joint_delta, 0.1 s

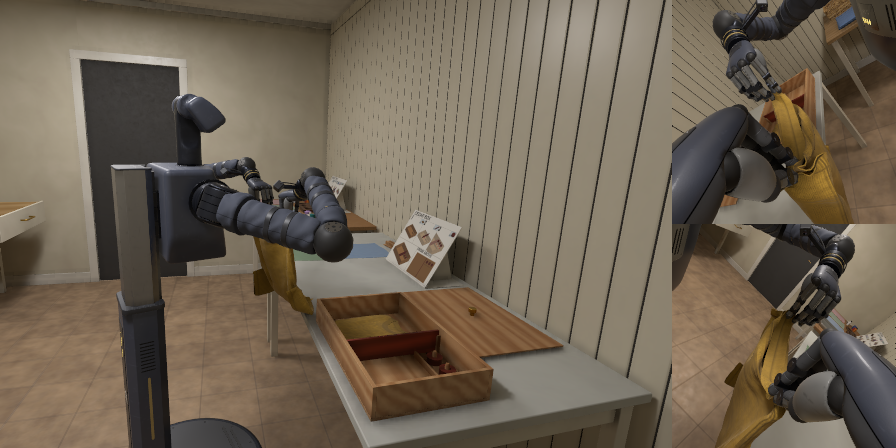R joints 69 60 -52 135 113 -59 -18, 326 -72 334, 1 31 -95, 0 95 31, 0, tips 12 43 124, 21 46 124, 1 51 127, -12 47 122, -28 49 109. L joints 87 76 -72 133 131 -55 -39, 326 133 334, 1 -31 -95, 0 95 -31, 0, tips 14 -38 125, 21 -50 126, 3 -47 125, -12 -47 122, -28 -49 109. Torso joints 721. Base. Camera -270 -1250 605, 55 81 -21, 83 -56 4

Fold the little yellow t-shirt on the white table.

R500499500499501499499501t508535480i497482490m504486492r500500500l500501500 L500499500499500499500500t507461479i498523489m502510494r500500500l500499500 B500500500
